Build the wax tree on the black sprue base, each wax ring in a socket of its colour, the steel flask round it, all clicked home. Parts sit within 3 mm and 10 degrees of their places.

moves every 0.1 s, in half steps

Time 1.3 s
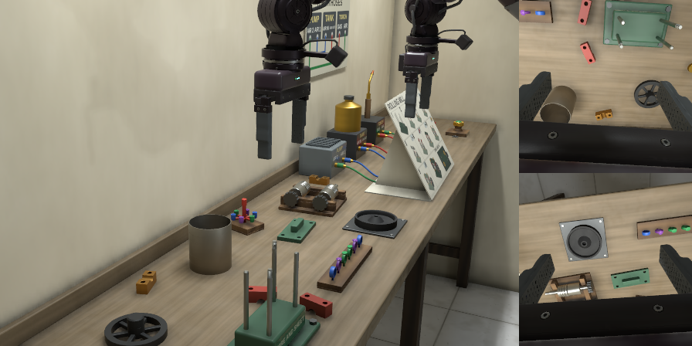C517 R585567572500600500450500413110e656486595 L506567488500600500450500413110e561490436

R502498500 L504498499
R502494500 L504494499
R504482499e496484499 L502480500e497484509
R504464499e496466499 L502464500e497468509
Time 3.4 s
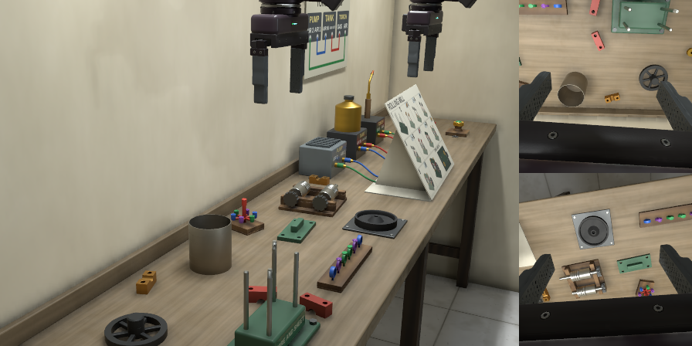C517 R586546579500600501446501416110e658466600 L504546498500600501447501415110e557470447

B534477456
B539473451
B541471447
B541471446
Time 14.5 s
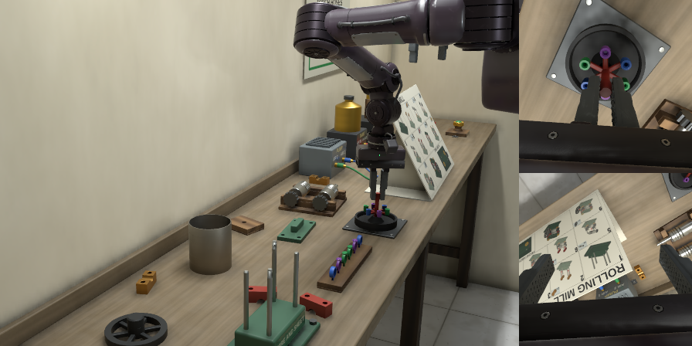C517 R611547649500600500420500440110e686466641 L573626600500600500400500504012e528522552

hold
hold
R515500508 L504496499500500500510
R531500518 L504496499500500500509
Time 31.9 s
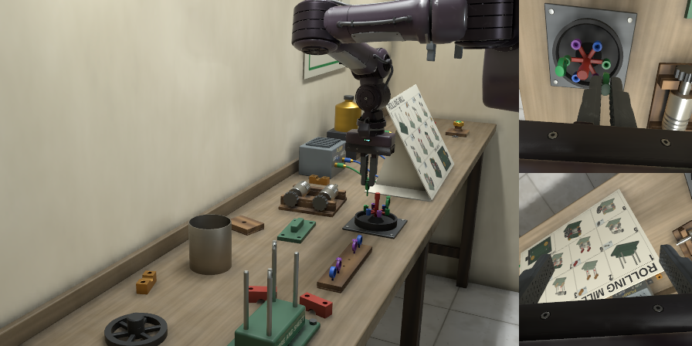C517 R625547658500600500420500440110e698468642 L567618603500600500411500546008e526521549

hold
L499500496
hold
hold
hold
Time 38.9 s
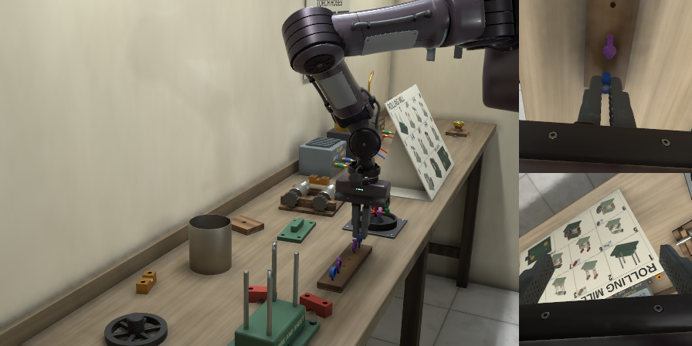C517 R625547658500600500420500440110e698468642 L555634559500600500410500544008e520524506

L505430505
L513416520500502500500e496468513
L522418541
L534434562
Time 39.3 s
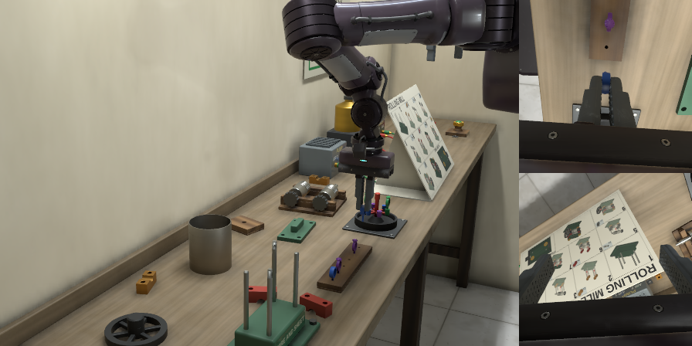C517 R625547658500600500420500440110e698468642 L557619562500600501411500545008e519518508

L544460578
L550482590
L553494593
L553500593e528498619
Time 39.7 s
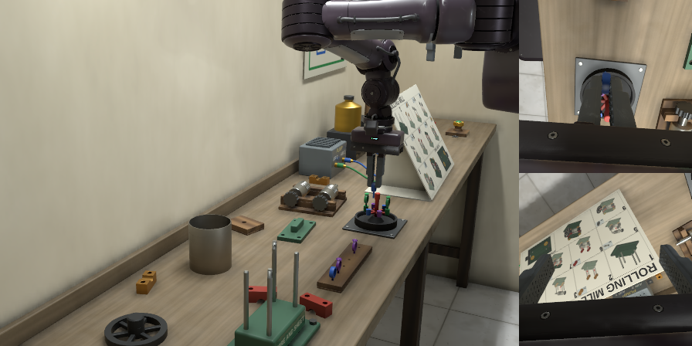C517 R625547658500600500420500440110e698468642 L567612583500600500411500545008e521517533

L552504589502502500500e537484614
L546508580e541488597
L536516567
L523522545
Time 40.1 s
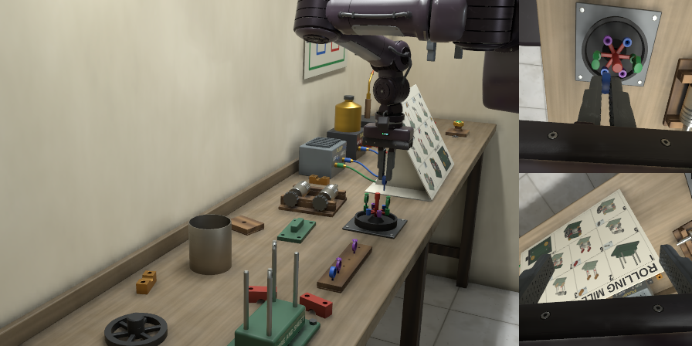C517 R625547658500600500420500440110e698468642 L577614601500600500411500546008e529516554

L511524519
L502518502
L499508496
hold
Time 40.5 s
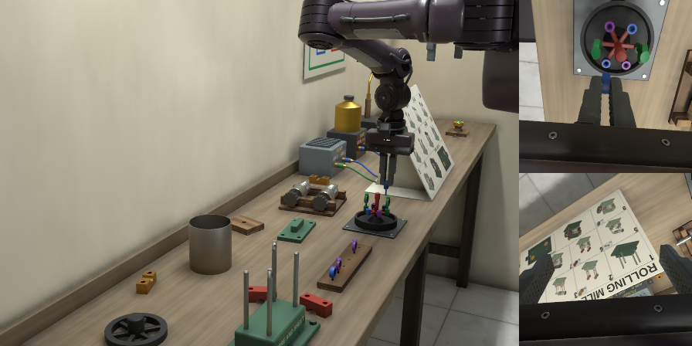C517 R625547658500600500420500440110e698468642 L579618604500600500411500546008e531519557

hold
hold
hold
hold
L499498496
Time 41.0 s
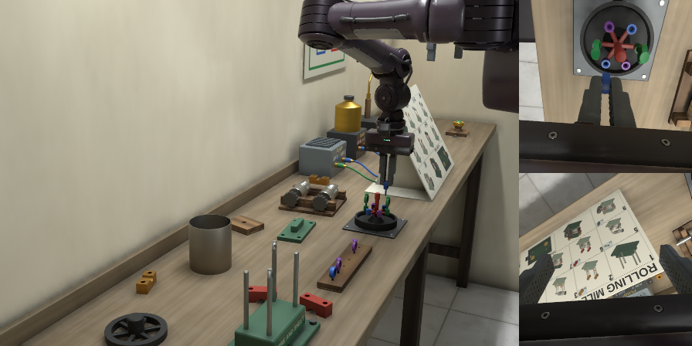C517 R625547658500600500420500440110e698468642 L579618604500600500411500546008e531519557

hold
hold
hold
L500512498
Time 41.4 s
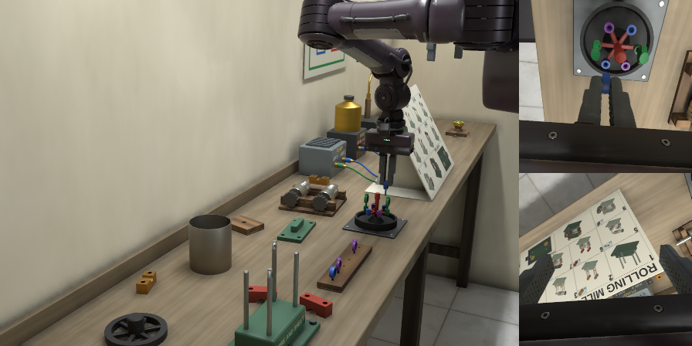C517 R625547658500600500420500440110e698468642 L578618604500600500411500546008e531519557

L500524498
L499526496
L499522496
L500518498
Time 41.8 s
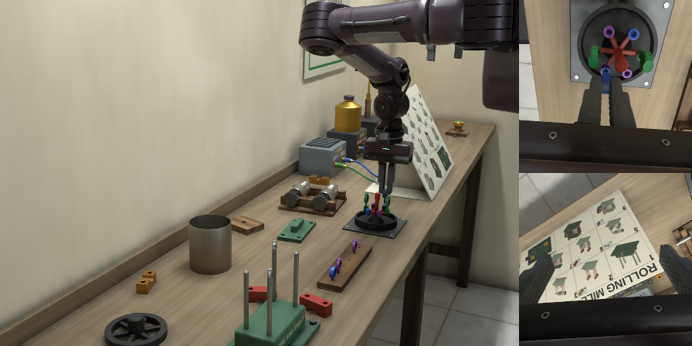C517 R625547658500600500420500440110e698468642 L578623604500600500411500546008e531522557

L500514498
L502514498
L502516498
L500516498
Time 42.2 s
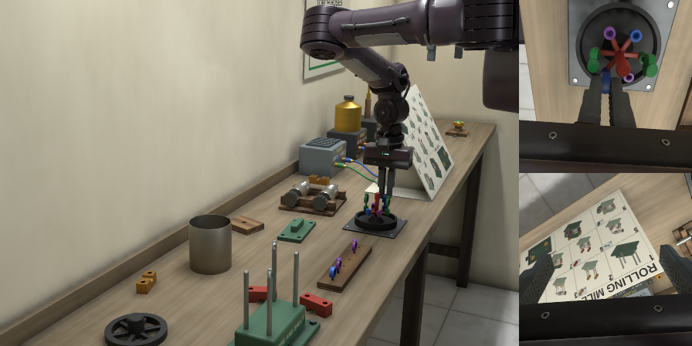C517 R625547658500600500420500440110e698468642 L578627604500600500411500546008e532524557

L500514498
L499510496
L499506496
L499500496
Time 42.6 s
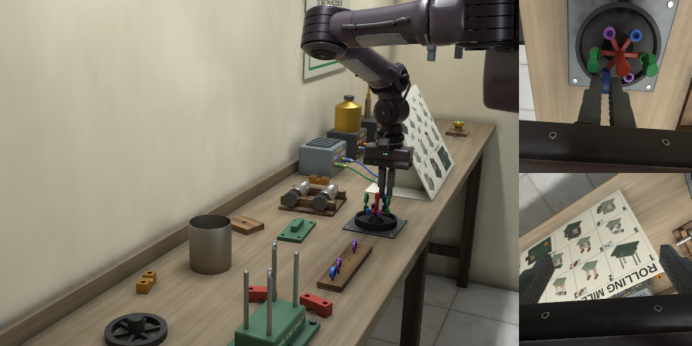C517 R625547658500600500420500440110e698468642 L578627604500600500411500546008e532524558

L499496496
L499494496
hold
hold
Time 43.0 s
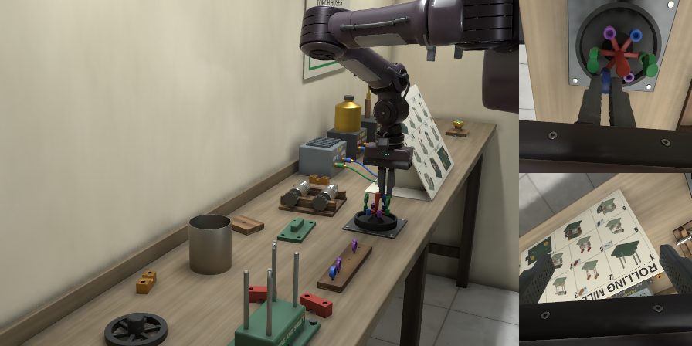C517 R625547658500600500420500440110e698468642 L578627604500600500411500546008e531524557

hold
L500496498500500500510
L500498498500500500508
hold
L500494498e503490506
L499482496
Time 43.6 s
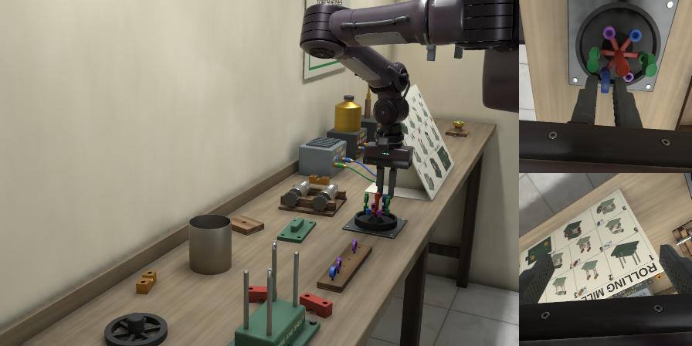C517 R625547658500600500420500440110e698468642 L578626604500600500411500546016e532523558

L499470494
L491464479
L480464461
L466474432
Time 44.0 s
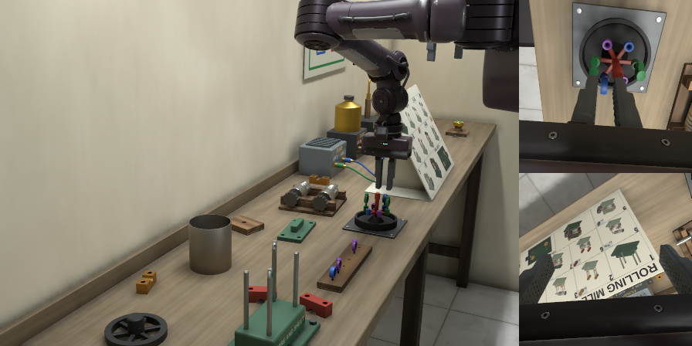C517 R625547658500600500420500440110e698468642 L575619598500600500411500546016e528519553

L454484412
L451494402
L451500400e472488395
L449500401
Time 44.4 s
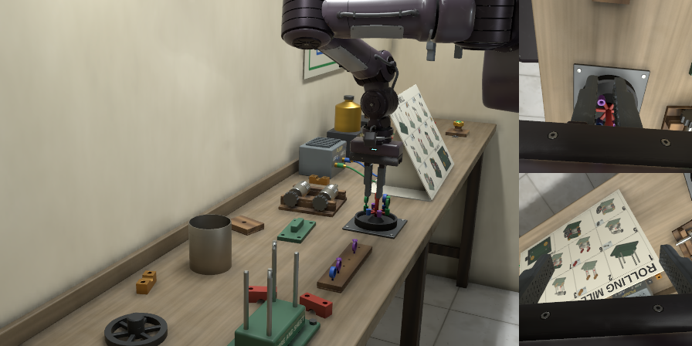C517 R625547658500600500420500440110e698468642 L564617577500600501411500546016e520516531

L449500403
L451506402
L455514406
L464532423498498502500
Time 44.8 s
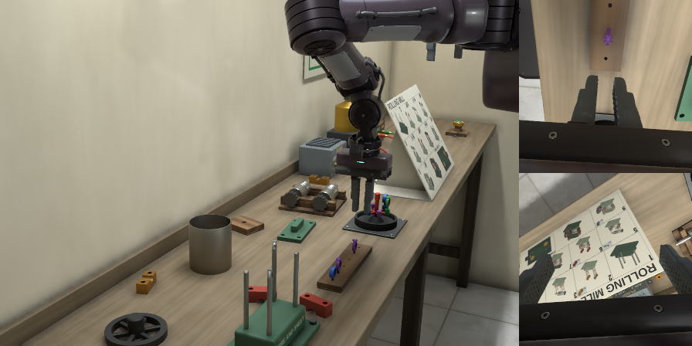C517 R625547658500600500420500440110e698468642 L554620556500600501411500546016e520516501

L472546446
L483542470
L494528489
L502514498
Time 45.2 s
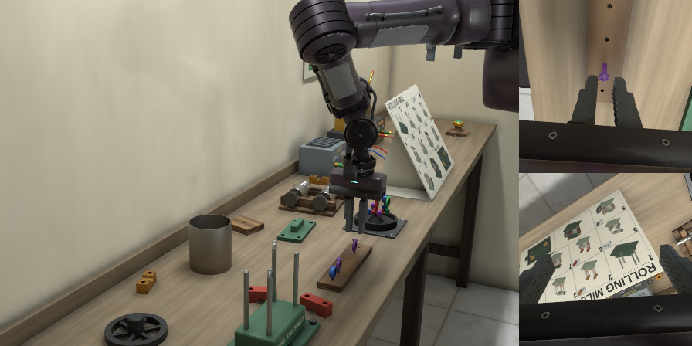C517 R625547658500600500420500440110e698468642 L550628551500600500411500546016e522519494

hold
L502498500
hold
hold
hold
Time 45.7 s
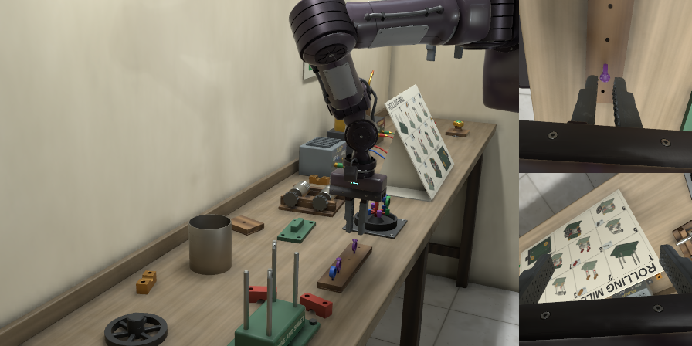C517 R625547658500600500420500440110e698468642 L550628551500600500411500546016e522519494

L502498502
L504498501
hold
hold
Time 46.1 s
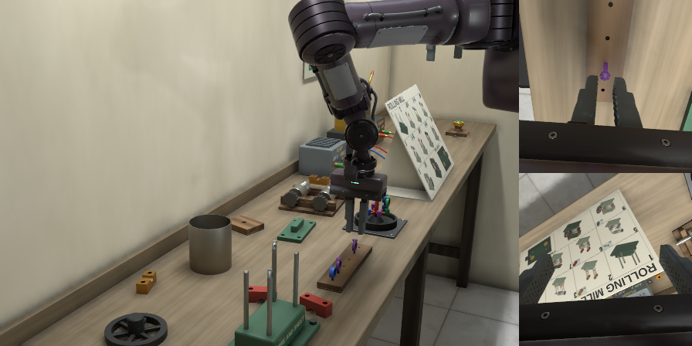C517 R625547658500600500420500440110e698468642 L551628551500600500411500545016e522519495

hold
L502512500500500500504
L502524502
L502528500
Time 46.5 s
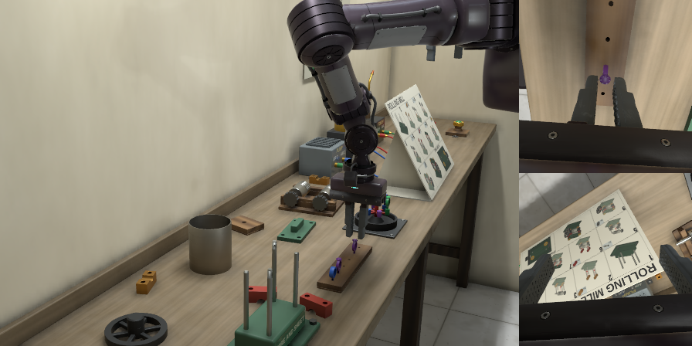C517 R625547658500600500420500440110e698468642 L551632551500600500411500545020e522520497

L502526500
L502520498
L502512498e499512496
hold
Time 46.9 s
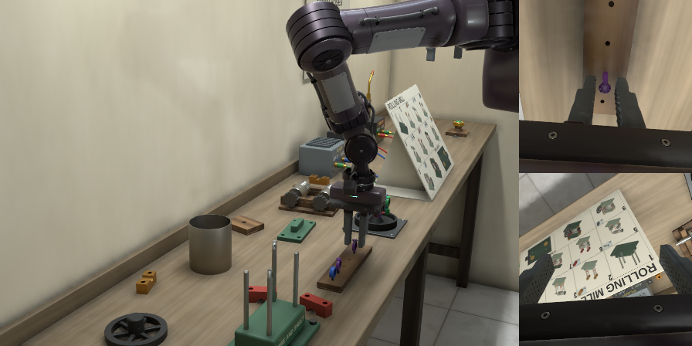C517 R625547658500600500420500440110e698468642 L551636551500600500411500545020e522522498

hold
hold
hold
L502498500500498500480
hold
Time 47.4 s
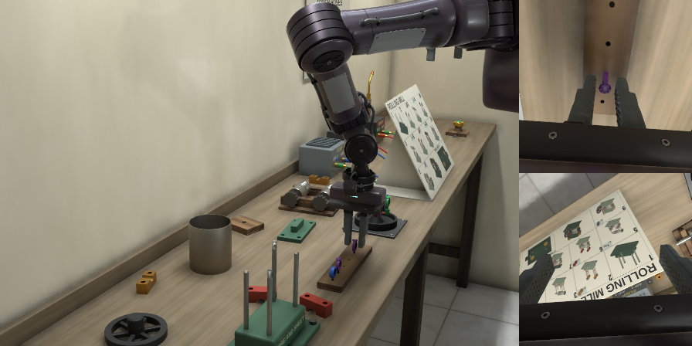C517 R625547658500600500420500440110e698468642 L551636551500600500411500545020e522522497

L502500500
hold
hold
hold
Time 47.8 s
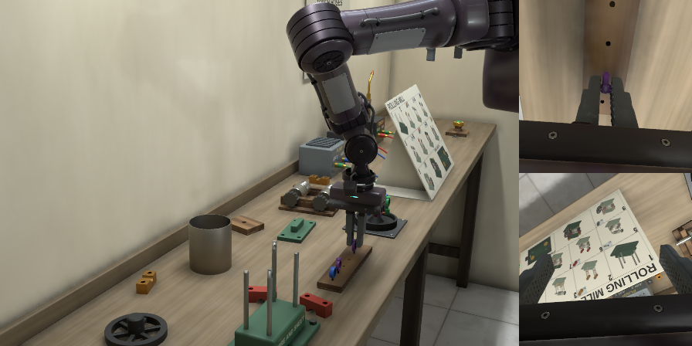C517 R625547658500600500420500440110e698468642 L551636551500600500411500545010e522523498

L502496500
L502486500
L502470500
L505444503
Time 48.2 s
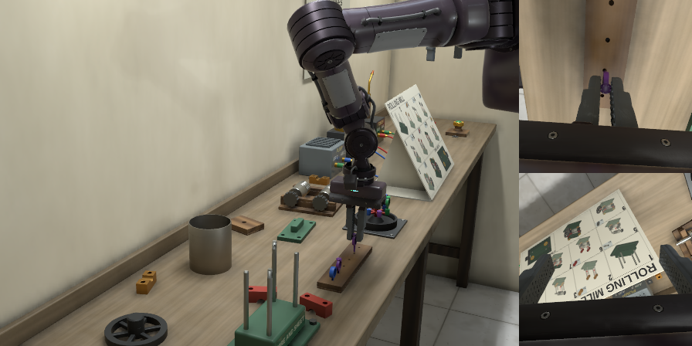C517 R625547658500600500420500440110e698468642 L551631552500600500410500545010e522522496

L507424509
L512418528500502500500
L522424549
L529446570e480482592
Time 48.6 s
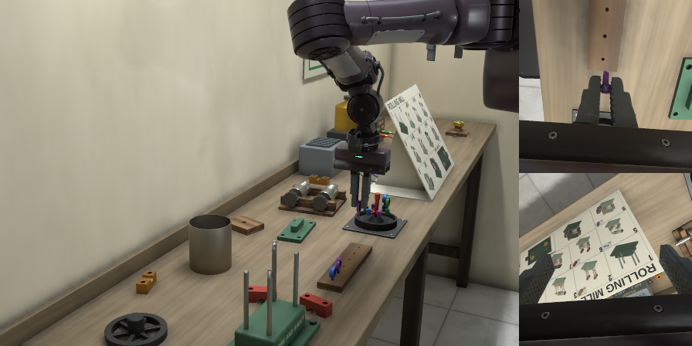C517 R625547658500600500420500440110e698468642 L554615560500600501411500545010e521518498

L535470588
L539486595
L541494595
L540498593
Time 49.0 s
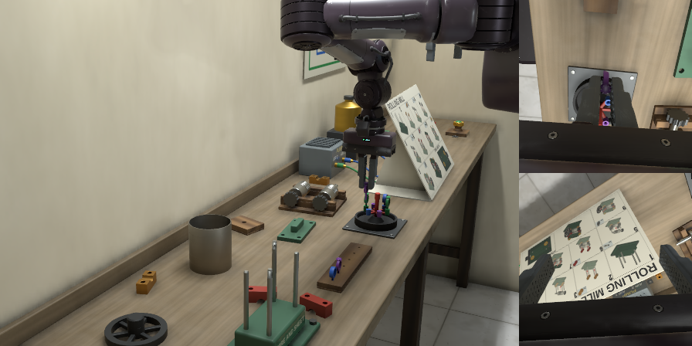C517 R625547658500600500420500440110e698468642 L562612581500600500411500545010e519516524

L540500593
L538502593e527504601
L536504590e534504594
L529512574e534510576
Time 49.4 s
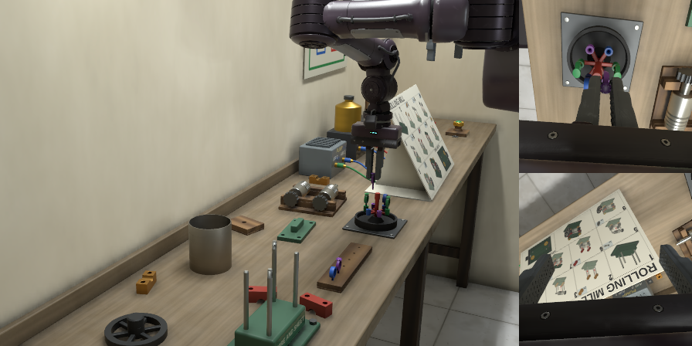C517 R625547658500600500420500440110e698468642 L570613601500600500411500545010e525517547

L524522555502502500500e529512556
L513524530
L503520508
L500512498
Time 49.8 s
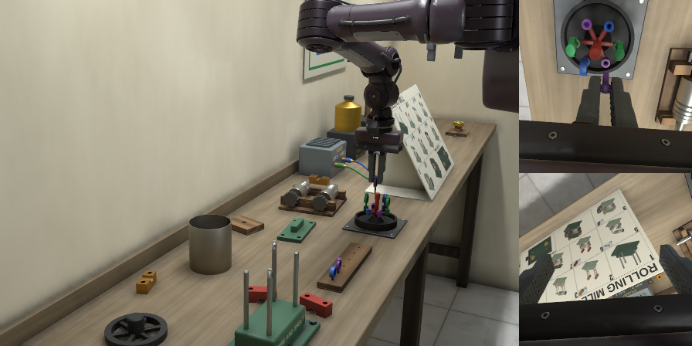C517 R625547658500600500420500440110e698468642 L573618607500600500411500546010e529520555

hold
hold
hold
hold
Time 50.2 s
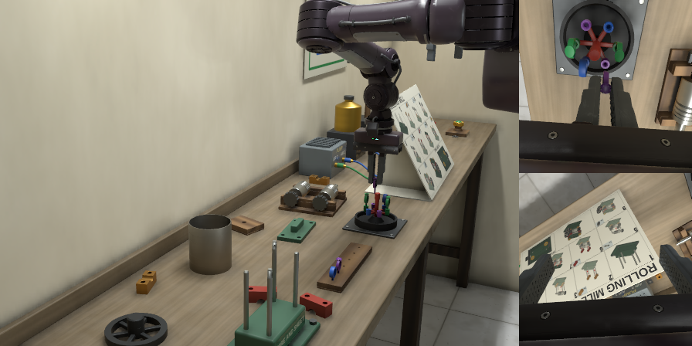C517 R625547658500600500420500440110e698468642 L572618607500600500411500546010e529520554

hold
L499498496
L499498494
hold
hold
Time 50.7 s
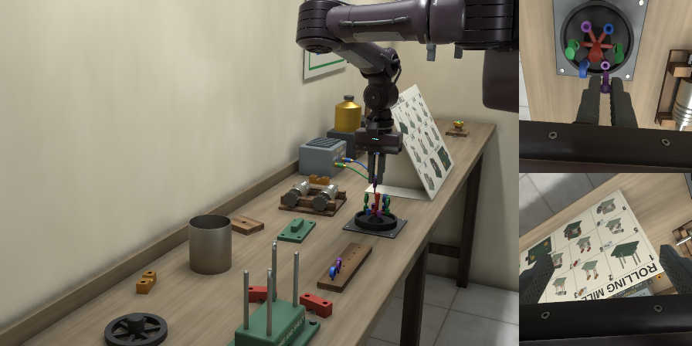C517 R625547658500600500420500440110e698468642 L572618607500600500411500546010e529520554

hold
L502512500
L502524502
L502526500
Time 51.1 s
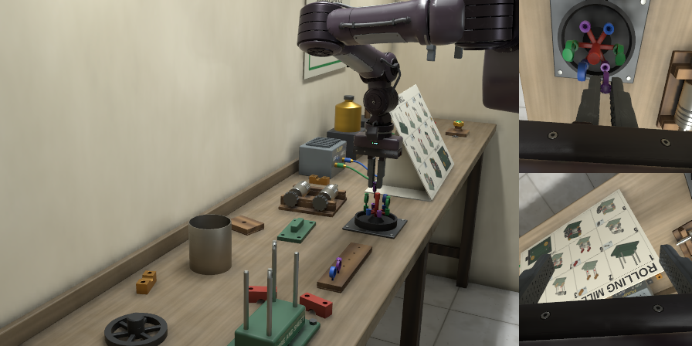C517 R625547658500600500420500440110e698468642 L572621607500600500411500546010e530522555

L502522498500500500500
L500518498
L500514498
L502514498
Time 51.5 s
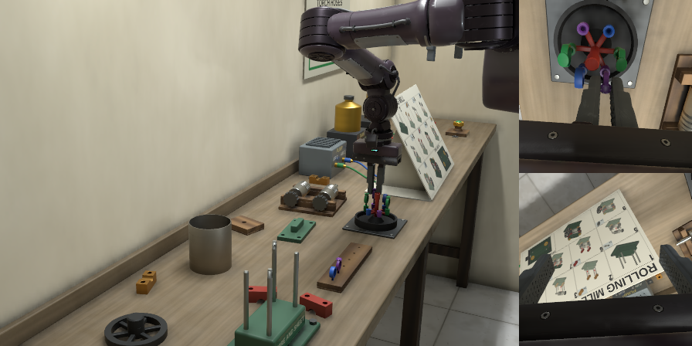C517 R625547658500600500420500440110e698468642 L572626607500600500411500546010e530524555

L502514498
L500514498
L499516496
L501510496
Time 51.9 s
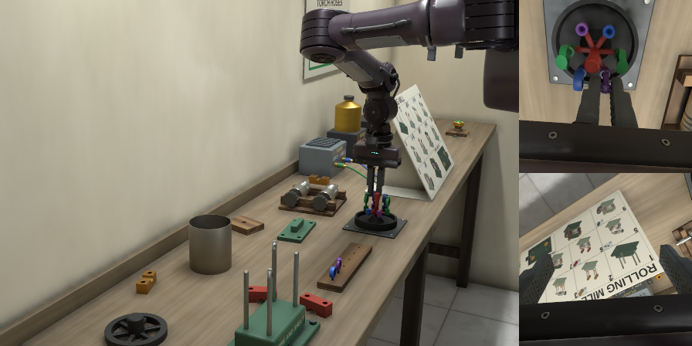C517 R626547658500600500420500440110e698468642 L572627607500600501411499546010e531525556

L501506496
L499500496
L499496496
hold
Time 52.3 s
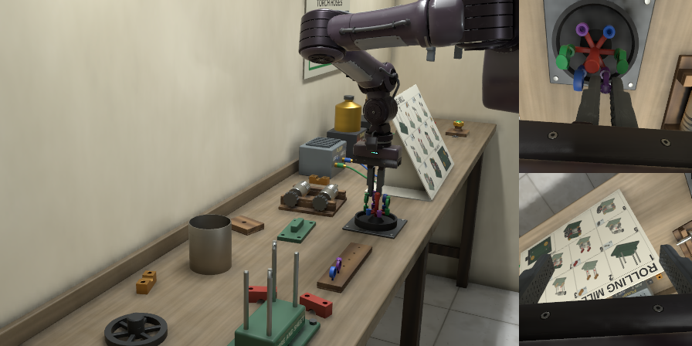C517 R625547658500600500420500440110e698468642 L572627607500600500411500546010e531525555

hold
L502496498500500500510
L502498498500500500507
hold
L500494498
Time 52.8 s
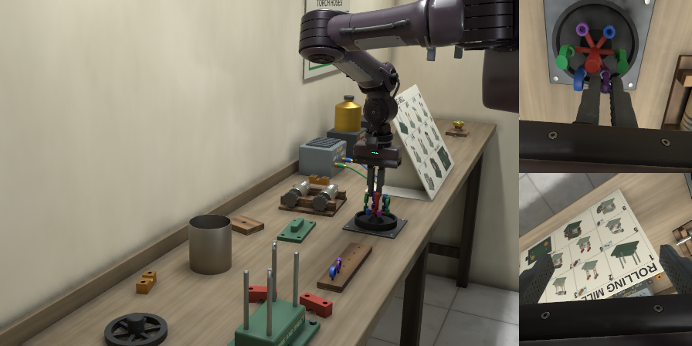C517 R625547658500600500420500440110e698468642 L572627607500600500411500546010e531525556

L500482498
L499470494
L492464477
L483464456
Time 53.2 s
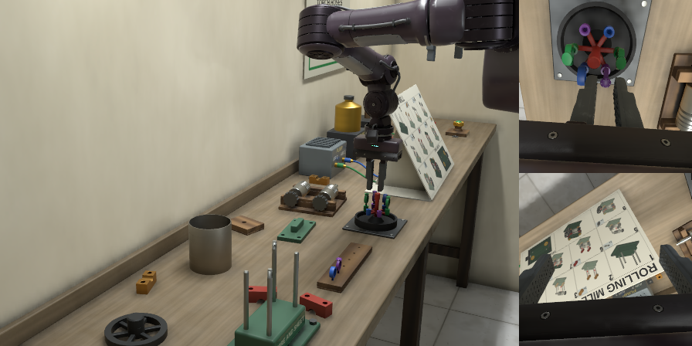C517 R625547658500600500420500440110e698468642 L572621605500600500411500546017e529523553

L471472431e469476440
L462486409e465482418
L456494397e467488400
L456498395
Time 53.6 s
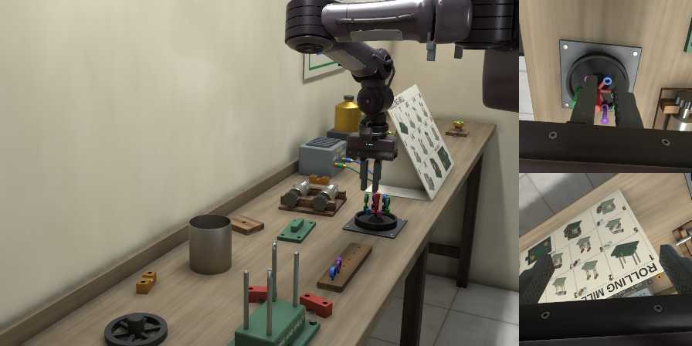C517 R625547658500600500420500440110e698468642 L564617588500600501411500546017e521519535

L456500397
L458500397
L458500397
L458500399
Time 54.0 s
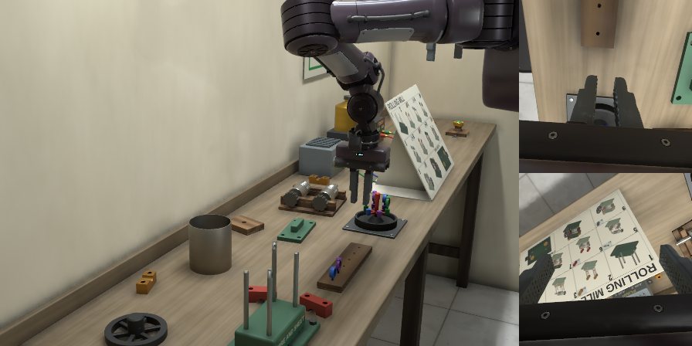C517 R625547658500600500420500440110e698468642 L554617565500600501411500546017e520518507

L458500399498498500500
L456498397
L456498397
L458500397
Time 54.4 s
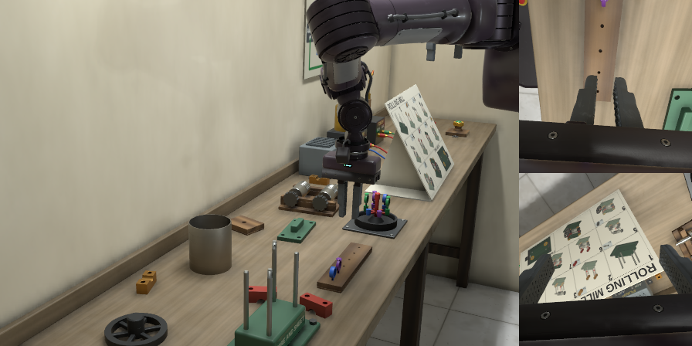C517 R625547658500600500420500440110e698468642 L546617546500600500411500545017e530517477

L460506399e583502392
L461514403e582504411
L468530422
L475544443
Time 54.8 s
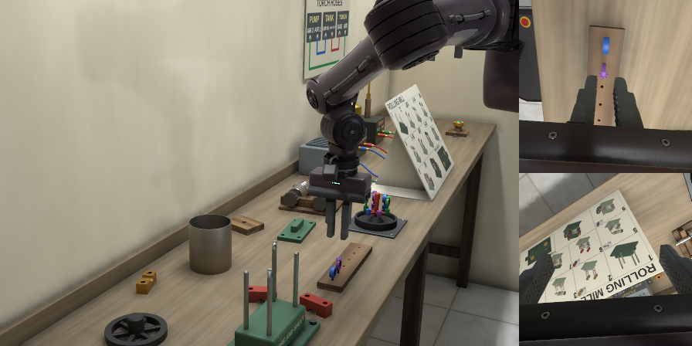C517 R625547657500600500420500440110e698468642 L536621522500600500411500545017e547516458

L487542468
L496530488
L502514498
L504502499
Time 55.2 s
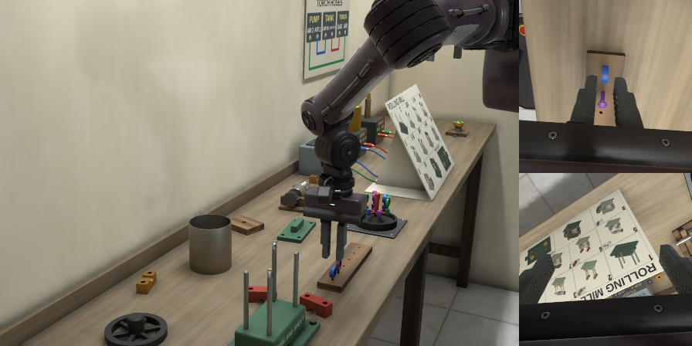C517 R625547658500600500420500440110e697468642 L534628518500600500411500546017e547516458

hold
hold
hold
hold
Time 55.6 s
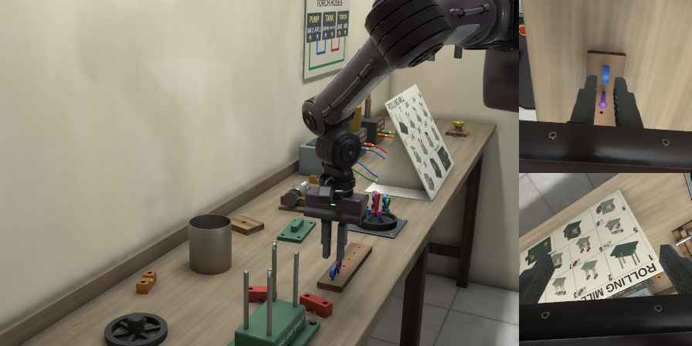C517 R625547658500600500420500440110e698468642 L534628518500600500411500545017e547516458

L502498502
hold
L502498502
hold
hold
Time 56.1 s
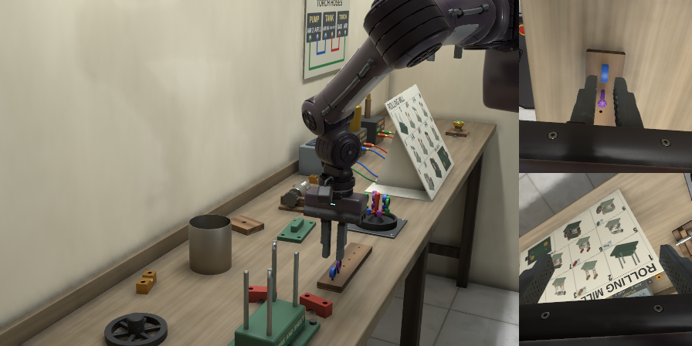C517 R625547658500600500420500440110e698468642 L534628519500600500411500545017e546516459

L504512497
L504524497e478496517
L502528498e473494520
L502526500e477498520
